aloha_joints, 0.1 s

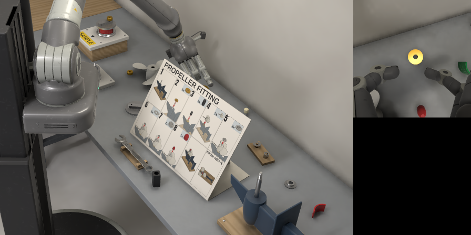R joints -87 58 -45 102 47 23 88, 514 454 81, 44 6 -90, 21 -98 3, 47, tips 0 -36 158, 30 123 158, 0 34 160, -30 123 158. Torso joints 823. Base. Camera 319 -1369 1308, 6 78 -62, 100 -3 5
[-1.510, 1.020, -0.784, 1.775, 0.813, 0.397, 1.532, 0.31, 0.000, -0.036, 0.158, 0.030, 0.123, 0.158, 0.000, 0.034, 0.160, -0.030, 0.123, 0.158, 0.823, 0.000, 0.000, 0.000]

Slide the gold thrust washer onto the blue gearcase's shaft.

[-1.320, 0.946, -0.618, 1.750, 0.762, 0.387, 1.270, 0.32, 0.000, -0.037, 0.158, 0.030, 0.125, 0.157, 0.000, 0.034, 0.160, -0.030, 0.125, 0.157, 0.823, 0.000, 0.000, 0.000]
